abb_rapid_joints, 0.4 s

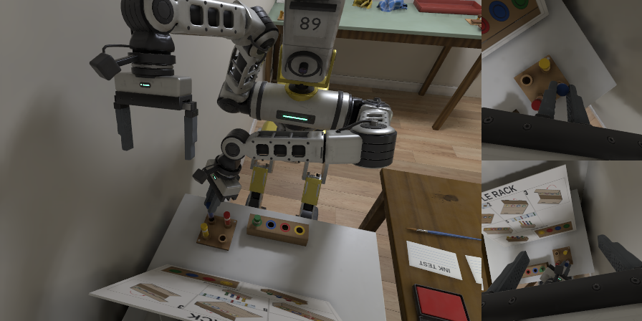R joints 159 -23 140 66 -135 -86 -24, 501 -210 384, 43 5 -90, 4 -100 -3, 110. L joints 113 -6 -99 85 -84 63 -131, 415 -176 94, 30 -30 -91, -70 -71 0, 17. Torso joints 234. Base. Camera 769 26 689, -66 -21 -72, -28 96 -2
T_ROB_R: MoveAbsJ [159.5,-22.6,139.9,66.0,-135.4,-86.1,-24.3], vmax, fine, tool0;
T_ROB_R: g_MoveTo 110.0;
T_ROB_L: MoveAbsJ [113.2,-6.1,-99.5,85.2,-84.4,63.0,-131.3], vmax, fine, tool0;
T_ROB_L: g_MoveTo 16.7;
Set_torso [234.3];
Set_base [0.0,0.0,0.0];

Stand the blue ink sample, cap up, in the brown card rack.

T_ROB_R: MoveAbsJ [159.5,-22.7,139.9,66.1,-135.4,-86.0,-24.4], vmax, fine, tool0;
T_ROB_L: MoveAbsJ [117.8,5.3,-95.6,95.1,-80.6,67.1,-132.9], vmax, fine, tool0;
T_ROB_L: g_MoveTo 12.7;
Set_base [-0.1,0.0,0.0];
